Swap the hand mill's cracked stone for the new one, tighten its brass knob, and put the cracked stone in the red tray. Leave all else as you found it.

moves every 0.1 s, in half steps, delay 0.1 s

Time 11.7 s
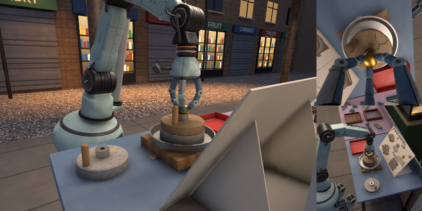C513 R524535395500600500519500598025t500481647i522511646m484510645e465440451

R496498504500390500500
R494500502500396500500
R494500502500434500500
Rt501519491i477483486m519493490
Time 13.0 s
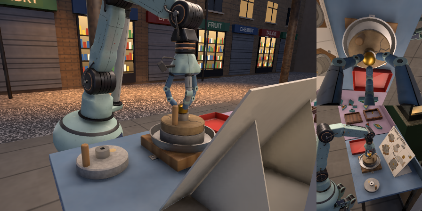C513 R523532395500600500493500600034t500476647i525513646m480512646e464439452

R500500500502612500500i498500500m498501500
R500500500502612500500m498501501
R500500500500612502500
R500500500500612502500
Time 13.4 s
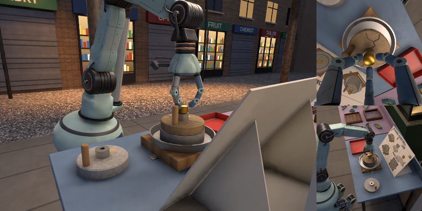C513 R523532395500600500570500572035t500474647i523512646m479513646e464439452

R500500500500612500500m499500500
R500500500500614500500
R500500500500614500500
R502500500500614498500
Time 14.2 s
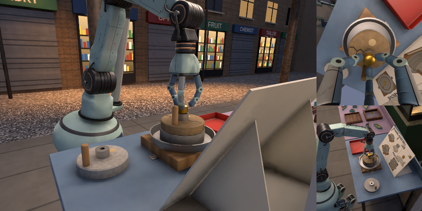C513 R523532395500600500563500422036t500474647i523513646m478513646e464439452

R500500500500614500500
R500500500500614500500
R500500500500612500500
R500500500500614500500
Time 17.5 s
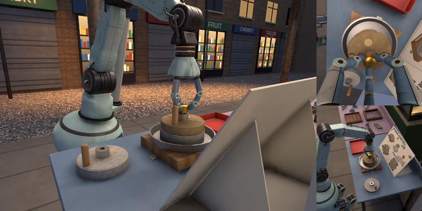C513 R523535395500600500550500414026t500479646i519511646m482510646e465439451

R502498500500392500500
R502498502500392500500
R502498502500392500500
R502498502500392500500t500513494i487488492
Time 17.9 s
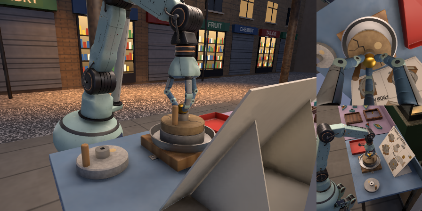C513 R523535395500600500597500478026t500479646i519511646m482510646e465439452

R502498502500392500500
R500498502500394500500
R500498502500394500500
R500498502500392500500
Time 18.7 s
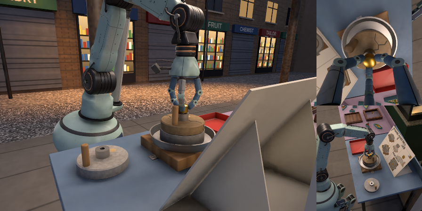C513 R523534395500600500518500598026t500479646i519511646m482510646e465439451

R498494502500392498500
R498494502500400500500i487487492m516495492
R498494502500436500500
hold
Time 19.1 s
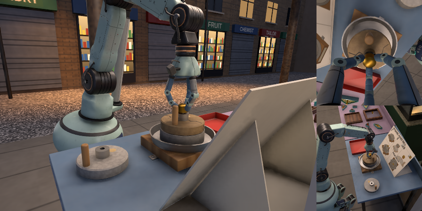C513 R523534395500600500446500584026t500479646i520510646m482510646e465439451

R498494500
Ri486489492m514494493
Rt500510496i489492495m511495496
R498494500498500500500t500503499i496497499m504498499
R498492500498506500500t500499500i501500500m499500500
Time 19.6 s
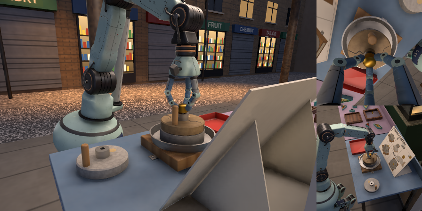C513 R523534395500600500442500582027t500479646i520510646m483511646e465439451

R498490500500534500500t500497500i503501500m497501500
R500490500502566500500m498501499
R500494500500590500500
R500498500500606500500t500499500i500501500m499501500
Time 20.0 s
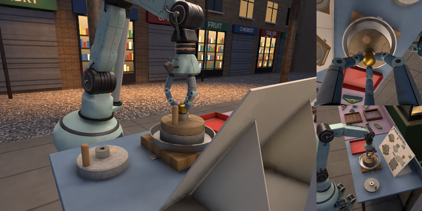C513 R523533395500600500464500593032t500476647i523510647m480512646e464439452

R500500500500612500500t500499500i499501500m498501501
R500502500502612500500t500499500i499502500
R500502500502612500500t500499500
R500500500500614500500m499500500
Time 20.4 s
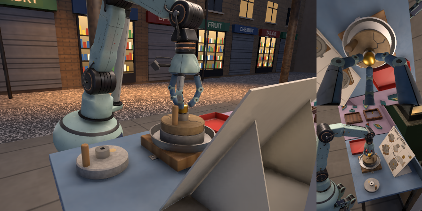C513 R523532395500600500543500590034t500475647i523512647m479513647e464439452

R500500500500612502500m499500500
R500500500502612500500
R500500500502612500500
R500500500500612500500
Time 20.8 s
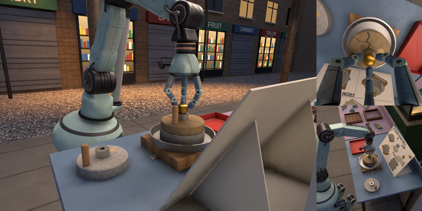C513 R523532395500600500596500526035t500474647i522513647m478513647e464439452

R500500500500612500500
R500500500500612500500
R500500500500612500500
R500500500500612500500
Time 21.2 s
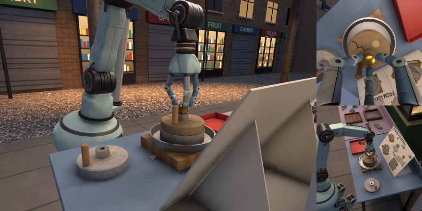C513 R523532395500600500584500445035t500474647i522513647m478513647e464439452

R500500500502610500500
R500500500502612500500
R500500500500612500500
R500500500500610500500
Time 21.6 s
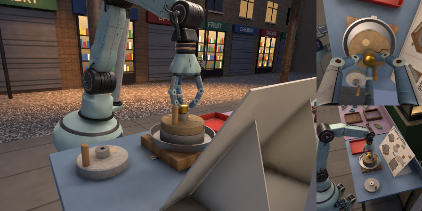C513 R523532395500600500514500401035t500474647i522513647m478513647e464439452

R500500500500612500500
R500500500500612500500
R500500500500612500500
R500500500500612500500
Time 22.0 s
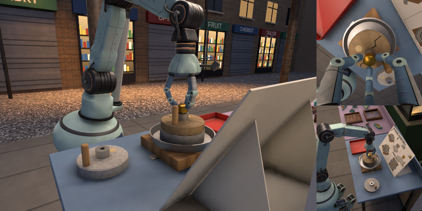C513 R523533395500600500435500424035t500474647i522513647m478513647e464439452

R500500500500612500500
R500500500500610500500
R500508500500598500500
R500514500500580500500
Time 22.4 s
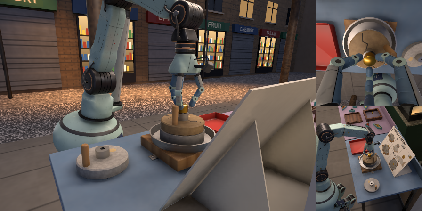C513 R523533395500600500400500498035t500474647i522513647m478513647e464439452

R500510500500548500500
R500504500
hold
hold
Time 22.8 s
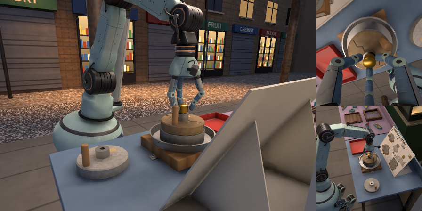C513 R523534395500600500406500535035t500474647i522513647m478513647e465439452

Rt500505500i496497500m504497500
hold
R500500500500498502500t500505500i496498500m504497500
R500500500500490502500t500501500i499500500m501500500
R500500500500456500500t500506498i493496497m507496497
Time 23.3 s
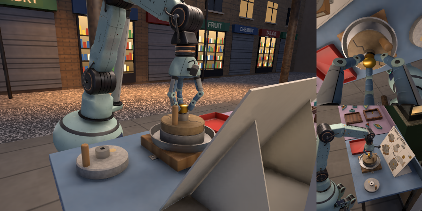C513 R523534395500600500406500535029t500478647i520511647m480511647e465439451

R500500500500418500500t500510495i487492493m513493493
R500500500500398500500t500513494i485490492m516492492
R500500500500392500500t500510495i487491493m514494493
R500498500500392500500t500511495i486490493m516493493
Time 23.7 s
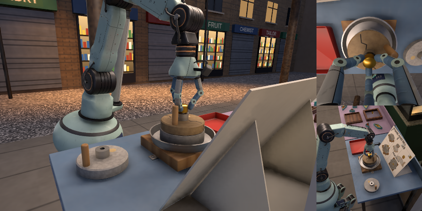C513 R523535395499600500401499483027t500479646i518511646m481510646e465439451

R500498500500392500500t500512495i485489492m517493492
R500498500500390500500
R500498500500390500500
R500498500502394500500
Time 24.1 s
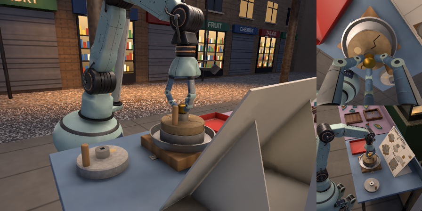C513 R523535395499600499445499416026t500479646i518511646m481510646e465439452

R500498500502394500500
R500498500500392500500
R500498500500392498500
R500498500500390500500
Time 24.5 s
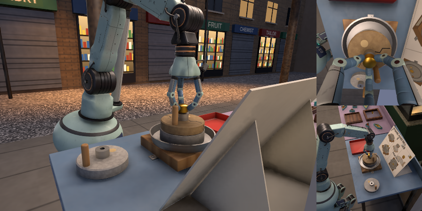C513 R523535395500600500522500402026t500479646i518511646m481510646e465439451

R502498500500392500500
R502498500500392500500
R500498500500392500500
R500498500500394500500
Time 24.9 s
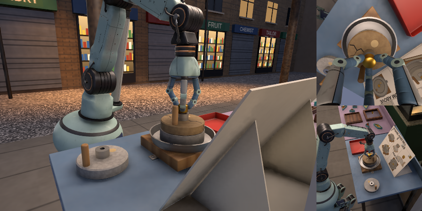C513 R523534395500600500586500450026t500479646i518511646m481510646e465439451

R500498502500394500500
R500498502500392500500
R500498502500392500500i486489492m518494492
R500498502500390500500
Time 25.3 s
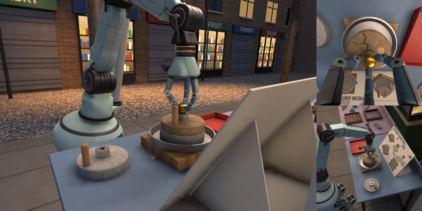C513 R523534395500600500596500527026t500479646i518511646m481510646e465439451

R500498502500390500500
R500498502500392500500
R500496502500392500500
R500496502500392500500
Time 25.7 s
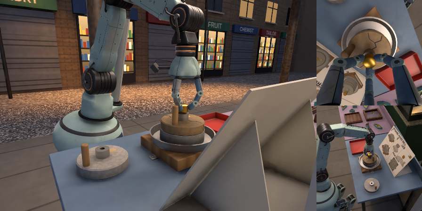C513 R523534395500600500546500589026t500479646i519510646m482510646e465439451

R500496502500392500500
R498494500500392500500
R498494500500400498500
R498494500500438498500
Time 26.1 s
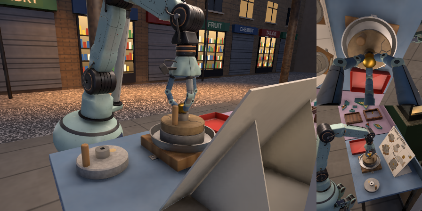C513 R523534395499600500467500595026t500479646i519510646m482510646e465439451

R498494500500478500500
hold
hold
Rt500510496i488492494m512495494
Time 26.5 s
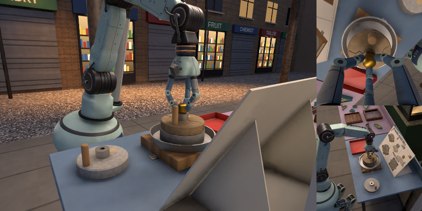C513 R523534395500600500442500582026t500479646i519510646m482510646e465439451

R500492500500506500500t500503498i496497498m504498498
R500490500500534500500t500499500i501501500m499501500
R498488500500566500500t500497500i502502500m497501500
R498492500500592500500t500496500i502502500m497501500
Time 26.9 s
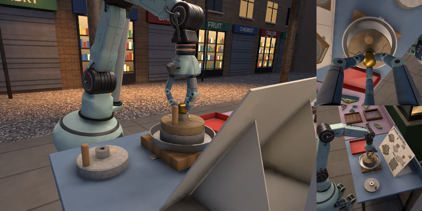C513 R523533395500600500457500591029t500478647i521510647m481512647e465439452

R500498500500608500500
R500500500500616500500m498501500
R500500502500618500500
R500500502502616500500i500501500
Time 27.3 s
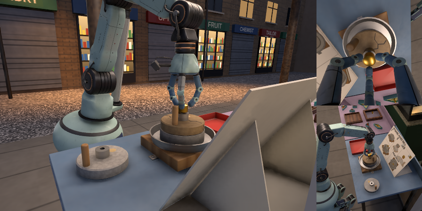C513 R523532395500600500536500593035t500474646i523512647m479513647e464439452

R500502500502618500500
R500502498500616502500
R500500500500618502500
R500500500500616500500
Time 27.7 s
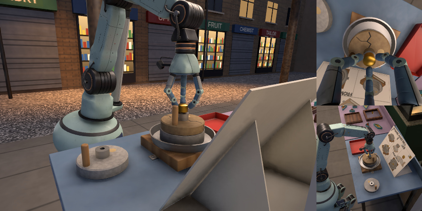C513 R523532395499600500595501531036t500474646i523513647m478513647e464439452

R500500500500616500500
R500500500500618500500
R502500500500618500500
R500500500500618498500
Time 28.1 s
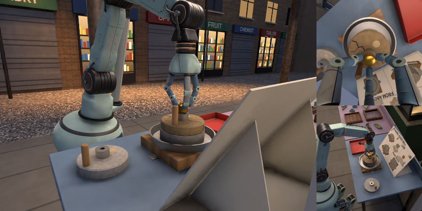C513 R523532395499600500584500446036t500474646i523513647m478513647e464439452

R500500500500616498500
R500500500502616500500
R500500500502618500500
R500500500500616500500
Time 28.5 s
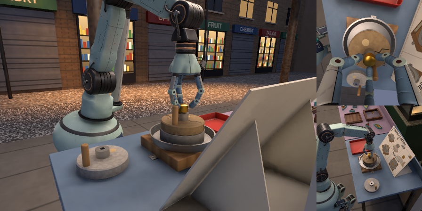C513 R523532395500600500512500401036t500474646i523513647m478513647e464439452

R500500500500616500500
R500508500500602500500
R500514500500582500500
R500510500500546500500
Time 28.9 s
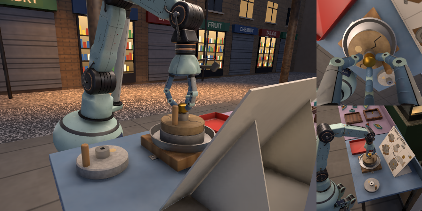C513 R523534395500600500437500422036t500474646i523513647m478513647e464439452

R500504500500518500500
hold
hold
R500500500500498500500t500505500i495497500m504497500
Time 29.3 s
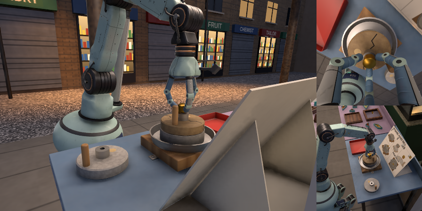C513 R523534395500600500427500432036t500474646i523513647m478513647e465439451

hold
R498500500500498500500i495497500m504497500
R500500500500492500500t500501500i498499499m501499499
R500500500500458500500t500505498i492496496m507496497
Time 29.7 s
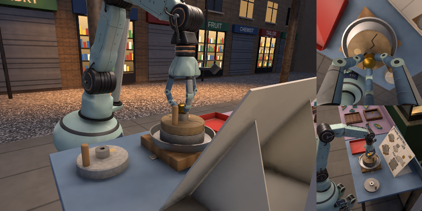C513 R523534395500600500428500431029t500477647i520511648m480511647e465439451

R500500500500420500500t500510496i486492493m513493494
R500500500500404500500t500514494i483489491m518491491
R500498500500402500500t500513494
R500498500500398500500
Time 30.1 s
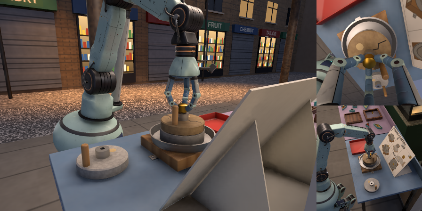C513 R523535395500600500478500402026t500479646i518511646m481510646e465439451

R500498500500400500500m517493492
R500498500500398500500
R500498500500398500500i485488492
R500498500500398500500
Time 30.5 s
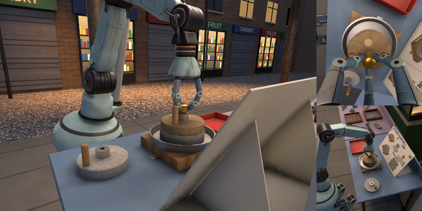C513 R523535395500600500551500414026t500479646i518511646m481510646e465439451

R500498500500398498500
R500498500500400498500
R500498500500400500500
R500498500500400500500
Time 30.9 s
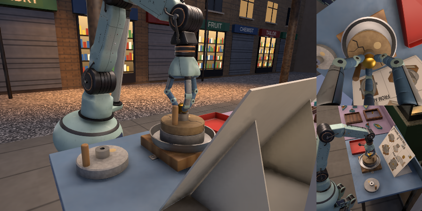C513 R523535395500600500596500474026t500479646i518511647m481510646e465439451

R500498502500398500500
R500498502498398500500
R500498500498400500500
R500498500500398500500
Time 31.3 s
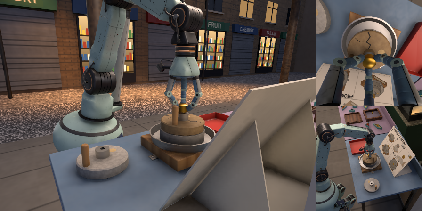C513 R523534395500600500588500547026t500479646i518511647m481510646e465439452

R500498500500398500500
R500496500500398500500
R500496502500400500500i485488491m517494492
R500496502500400500500
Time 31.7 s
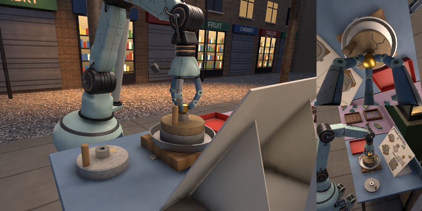C513 R523534395500600500531500595026t500479646i518511647m481510646e465439451

R500494500500400500500
R500494500500398500500
R500494500500404498500
R498494500500440498500
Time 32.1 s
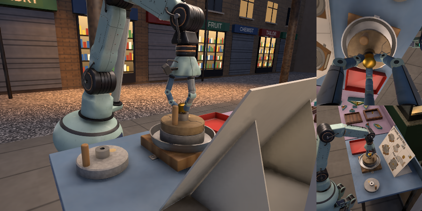C513 R523534395499600500457499590026t500479646i519510647m482510646e465439451

hold
R500494500498496500500
hold
Rm515493492
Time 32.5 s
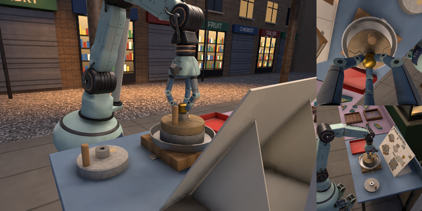C513 R523534395500600500442500581026t500479646i519510647m482511646e465439452

Rt500510496i488491494m512494495
Rt500503499i496497498m504498498
R500492500500506500500t500499500i501501500m499501500
R500490500500534500500t500497500i503502500m497501500
R498490500500566500500t500497500m497501500
R498496502502592500500
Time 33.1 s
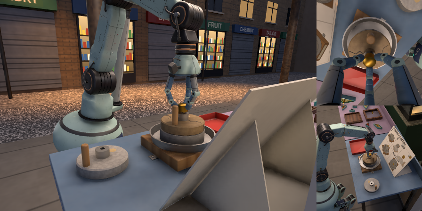C513 R523533395500600500451500587030t500477647i521511647m480512647e464439452

R500500502502608500500i502501500
R500502500500616502500t500499500
R500500500500618502500i501501500
R500500500500616500500m499500500
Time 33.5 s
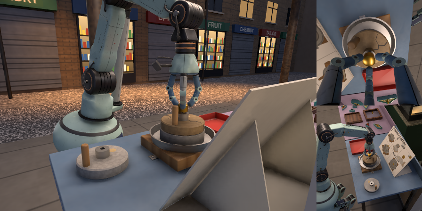C513 R523532395500600500526500596035t500475647i523513647m479512647e464439452

R500500500500616500500i499500499
R500500500500618500500
R500500500500616500500
R500500500500616500500
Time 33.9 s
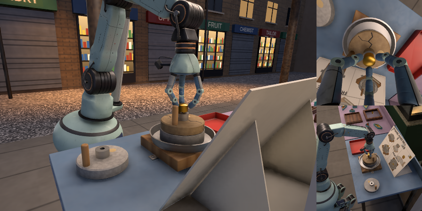C513 R523532395500600500591501541035t500474647i522513647m478512647e464439452

R500500500500618500500
R500500500500618500500
R500500500500618500500
R500500500500616498500
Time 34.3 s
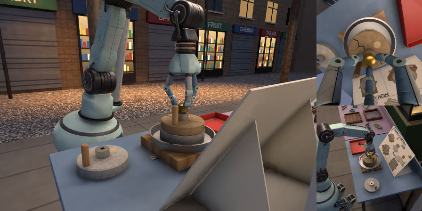C513 R523532395499600500590500455035t500474647i522513646m478512647e464439452

R500500500500616498500
R500500500502616500500
R500500500502618500500
R500500500500618500500
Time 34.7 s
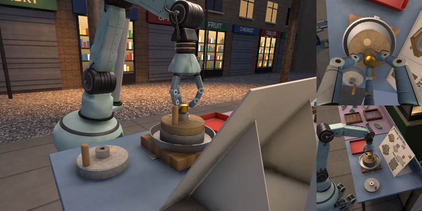C513 R523532395500600500523500403035t500474647i522513646m478512647e464439452

R500500500500614500500
R500508500500600500500
R500514500500582500500
R500510500500546500500
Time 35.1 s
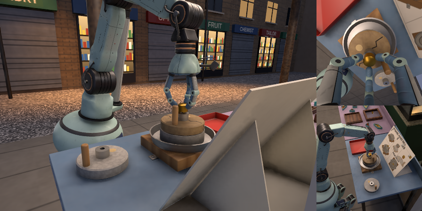C513 R523533395500600500443500418035t500474647i522513646m478512647e464439452

R500502500500516500500
R500500500
hold
Rt500505500i496498500m505498500
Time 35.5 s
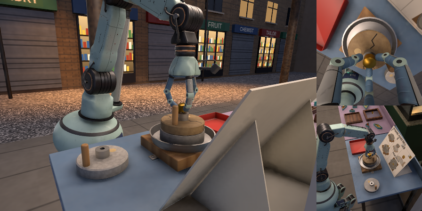C513 R523534395500600500427500432035t500474647i522513646m478512647e465439452

hold
Rt500505500m505498500
R500500500500498500500t500501500i499500500m501499500
R500500500500490500500t500505498i494496497m507496497
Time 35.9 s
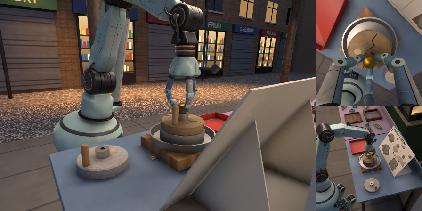C513 R523534395500600500427500431029t500478647i520512647m480511647e465439452

R500500500500458500500t500510495i487493494m513492493
R500500500500422500500t500513493i483490491m518490490
R500500500500404500500t500513494i484490492m517491491
R500498500500400500500t500512495i485490492
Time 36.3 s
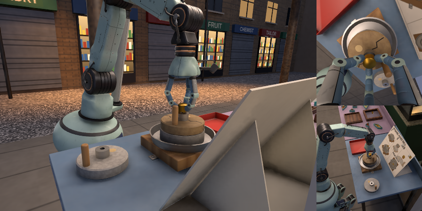C513 R523534395500600500460500408026t500480646i518512646m481510646e465439451

R500498500500400500500
R500498500500400500500i486490492
R500498500500398500500
R500498500500400500500
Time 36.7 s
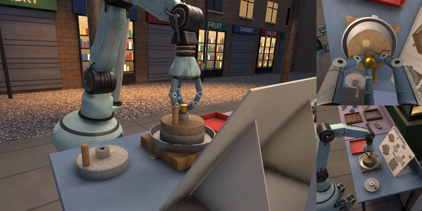C513 R523534395500600500535500406026t500479646i518511646m481510646e465439451

R500498500500400500500
R500498500500400500500
R500498500500398500500
R500498500500398500500
